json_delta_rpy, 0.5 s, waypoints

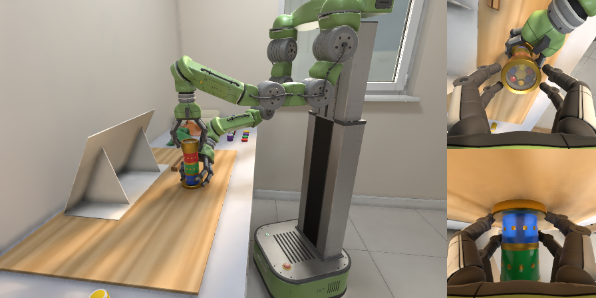R 605 150 836, 53 58 -62, -74 67 0, 80, tips 18 -50 147, 18 45 146, -18 29 145, -18 -29 145. L 601 145 982, 0 0 -100, -99 13 0, 68, tips 18 42 146, 18 -42 146, -18 -41 146, -18 43 146. Base. Camera 674 992 1260, -22 -91 -34, -97 24 -2

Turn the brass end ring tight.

{"right": {"position": {"x": 0.0, "y": -0.4, "z": -2.0}, "rotation": {"roll": -0.2, "pitch": -0.1, "yaw": 0.0}, "grip": 0.52, "thumb": {"thumb_x": 0.0, "thumb_y": 5.6, "thumb_z": -0.1}, "index": {"index_x": 0.0, "index_y": -10.8, "index_z": -0.6}, "middle": {"middle_x": 0.0, "middle_y": 4.2, "middle_z": 0.8}, "ring": {"ring_x": 0.0, "ring_y": -4.3, "ring_z": 0.7}}, "left": {"position": {"x": -0.3, "y": -0.5, "z": -1.5}, "rotation": {"roll": -0.1, "pitch": 0.2, "yaw": 21.3}, "grip": 0.44, "thumb": {"thumb_x": 0.0, "thumb_y": -7.5, "thumb_z": 0.0}, "index": {"index_x": 0.0, "index_y": 7.0, "index_z": 0.0}, "middle": {"middle_x": 0.0, "middle_y": 7.0, "middle_z": 0.0}, "ring": {"ring_x": 0.0, "ring_y": -7.1, "ring_z": 0.0}}}
